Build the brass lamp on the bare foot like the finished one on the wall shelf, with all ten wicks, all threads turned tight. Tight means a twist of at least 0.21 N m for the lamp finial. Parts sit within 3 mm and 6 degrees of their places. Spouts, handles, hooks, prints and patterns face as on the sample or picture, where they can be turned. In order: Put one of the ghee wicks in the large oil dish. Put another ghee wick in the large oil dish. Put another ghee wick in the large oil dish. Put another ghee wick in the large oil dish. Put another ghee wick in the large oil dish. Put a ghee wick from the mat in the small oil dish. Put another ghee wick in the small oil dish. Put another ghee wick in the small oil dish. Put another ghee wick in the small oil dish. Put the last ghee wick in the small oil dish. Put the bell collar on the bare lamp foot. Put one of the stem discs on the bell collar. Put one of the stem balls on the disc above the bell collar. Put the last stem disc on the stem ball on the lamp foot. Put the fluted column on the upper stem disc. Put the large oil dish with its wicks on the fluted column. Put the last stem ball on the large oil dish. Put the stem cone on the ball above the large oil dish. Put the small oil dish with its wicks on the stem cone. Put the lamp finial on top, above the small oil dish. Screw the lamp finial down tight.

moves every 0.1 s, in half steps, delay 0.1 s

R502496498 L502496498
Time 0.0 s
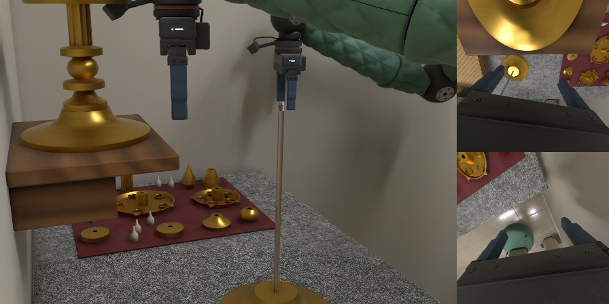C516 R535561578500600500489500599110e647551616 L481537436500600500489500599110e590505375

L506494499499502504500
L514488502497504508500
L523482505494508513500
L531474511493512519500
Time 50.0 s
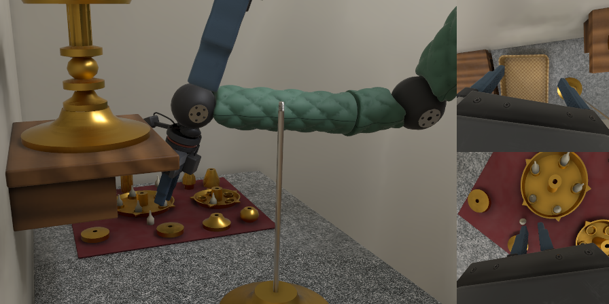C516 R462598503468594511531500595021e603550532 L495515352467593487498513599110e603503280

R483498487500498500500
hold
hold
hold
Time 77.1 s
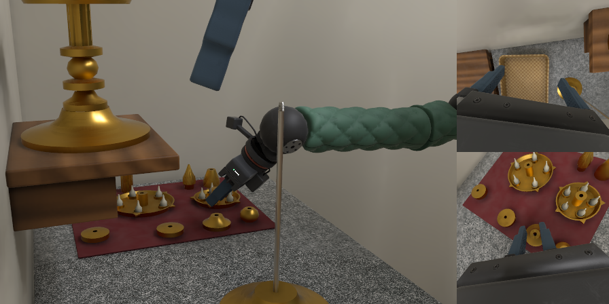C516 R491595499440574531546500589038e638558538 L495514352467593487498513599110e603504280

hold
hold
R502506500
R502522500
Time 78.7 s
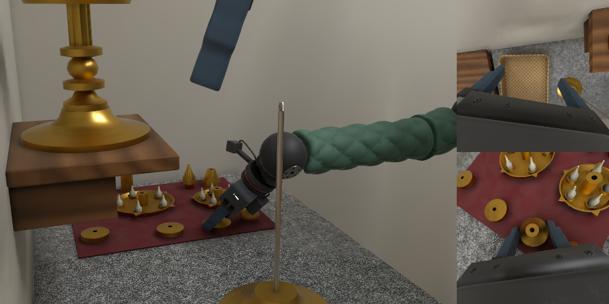C516 R491607499441574531546500589058e639559535 L495514352467593487498513599110e603504280

R502496500500500500490
R502496500500500500490
R500484498500500500490
R502464492500496500500e484494506
R505438479500490500500e485490519
R510414459500480500500e484486529
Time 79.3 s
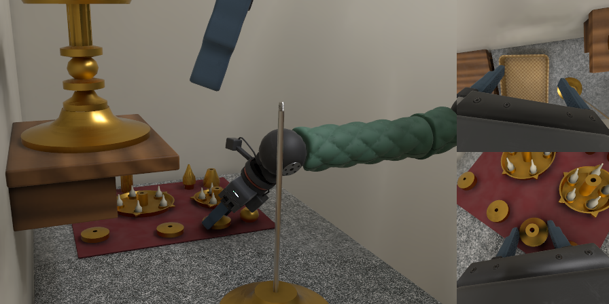C516 R491605498441575530545500589058e639559536 L495514352467593487498513599110e603504280

R514404444500470502500e480482532
R515400432500464502500e474478537
R517402426500462500500e466478537
R518402422500460500500e459478533
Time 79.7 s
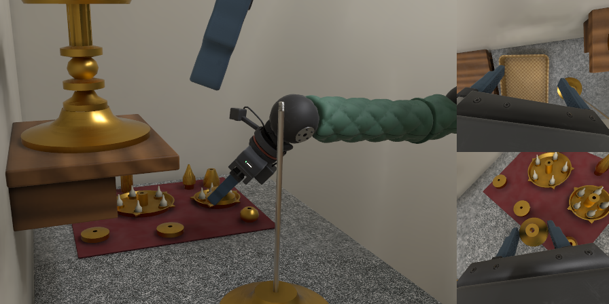C516 R494587488436574518527500596058e637555544 L495514352467593487498513599110e603503280

R517404424500460500500e455476530
R518400422500460502500e449474528
R517402424500460502500
R519402424500460500500
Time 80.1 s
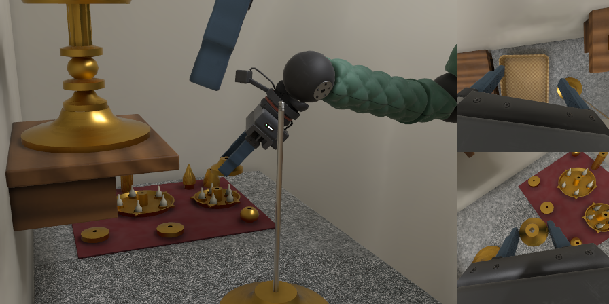C516 R497568472433574500500500600058e630550551 L495514352467593487498513599110e603504280

R519400424500460500500
R522402423500460500500
R521404425500462500500
R521404425500462500500
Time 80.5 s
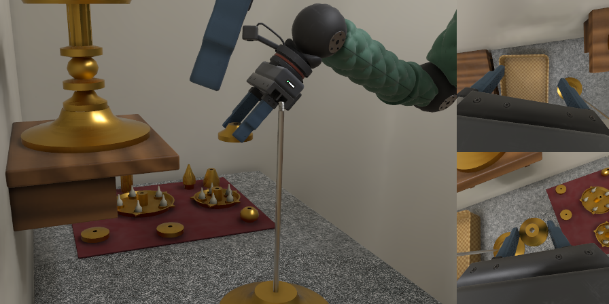C516 R501548456436575481472500596058e618544555 L495514352467593487498513599110e603504280

R520410431500464500500
R518418438498468501500
R514438454498476501500
R512456468500482500500
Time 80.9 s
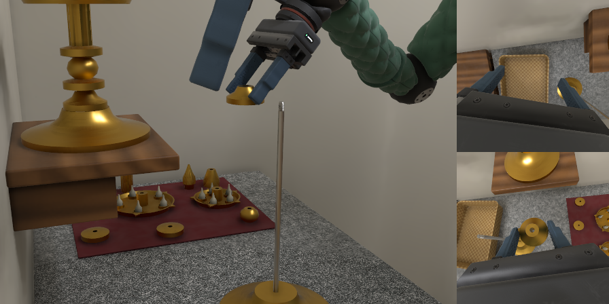C516 R504531443443575466449500586058e605540554 L495514352467593487498513599110e603504280

R506472483500490500500
R504486493
hold
hold
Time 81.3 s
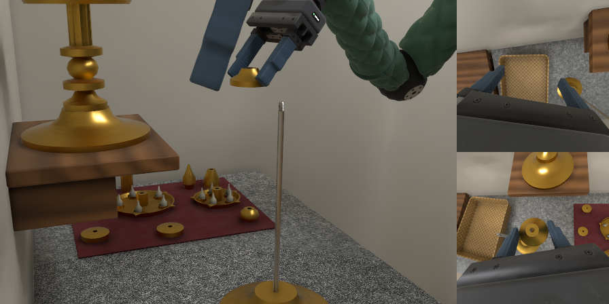C516 R505525438446574461442500582058e600538553 L495514352467593487498513599110e603504280

hold
hold
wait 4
R511494482
R520494462
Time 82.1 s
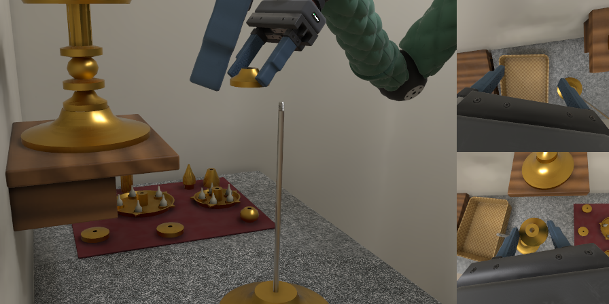C516 R505525438446574461442500582058e600538553 L495514352467593487498513599110e603504280

R531494442
R536492431
R536492433
R529492441
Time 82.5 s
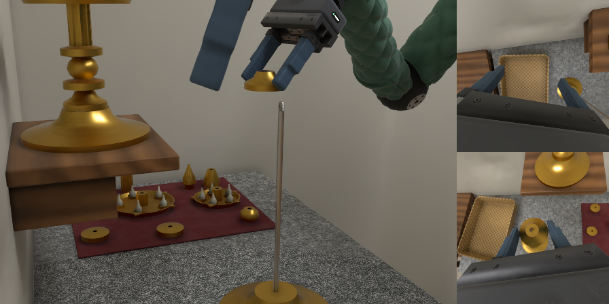C516 R511525426446574461442500582058e598542545 L495514352467593487498513599110e603504280

R523494458
R517496475
R509496490
hold
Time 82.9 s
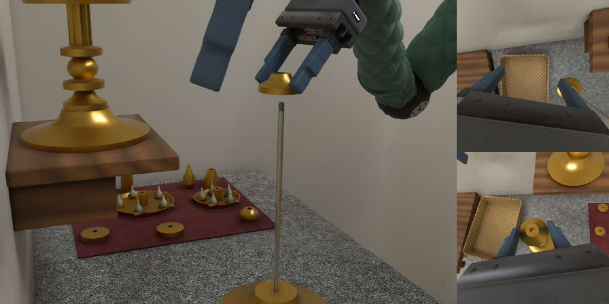C516 R515525418445574461442500582058e597545537 L495514352467593487498513599110e603504280

hold
hold
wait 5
R502498500
R504502501
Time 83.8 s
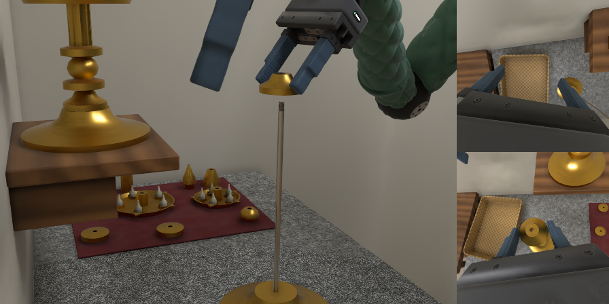C516 R515525418446574461442500582058e597545536 L495514352467593487498513599110e603504280

R504506501
R504508501
R502508500
R502506500
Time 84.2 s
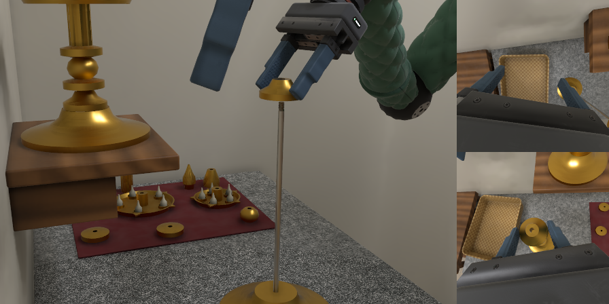C516 R515527418446575461442500582058e598546537 L495514352467593487498513599110e603504280

R503506503
R503506503
R502506500
R502502500
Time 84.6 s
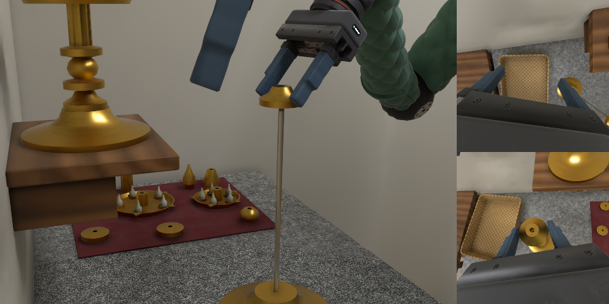C516 R515529418446574461442500582058e599546537 L495514352467593487498513599110e603504280

R502498500500500502500
hold
hold
R502516500
